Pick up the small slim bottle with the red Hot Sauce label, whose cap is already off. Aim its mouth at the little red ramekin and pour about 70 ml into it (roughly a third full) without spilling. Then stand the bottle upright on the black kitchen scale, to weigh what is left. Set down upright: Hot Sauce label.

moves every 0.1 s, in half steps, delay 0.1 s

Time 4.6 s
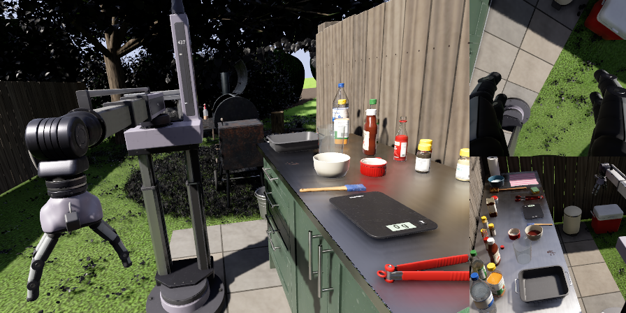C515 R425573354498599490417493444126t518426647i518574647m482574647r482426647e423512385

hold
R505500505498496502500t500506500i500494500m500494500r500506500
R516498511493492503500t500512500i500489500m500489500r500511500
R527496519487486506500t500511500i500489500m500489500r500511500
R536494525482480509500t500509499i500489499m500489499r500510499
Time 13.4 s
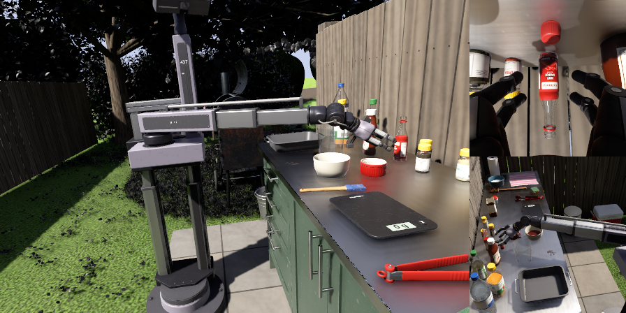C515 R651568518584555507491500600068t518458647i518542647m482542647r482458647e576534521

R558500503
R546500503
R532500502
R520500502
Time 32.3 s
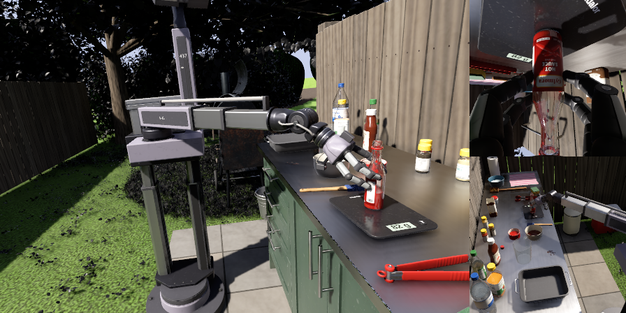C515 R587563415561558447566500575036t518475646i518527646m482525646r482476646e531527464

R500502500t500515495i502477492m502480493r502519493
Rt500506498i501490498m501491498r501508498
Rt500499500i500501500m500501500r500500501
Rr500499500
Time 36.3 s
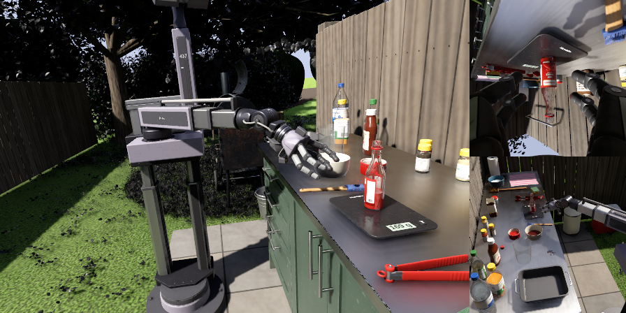C515 R562561437564554445566500575068t519458646i518542647m482542647r482458647e505527487

done
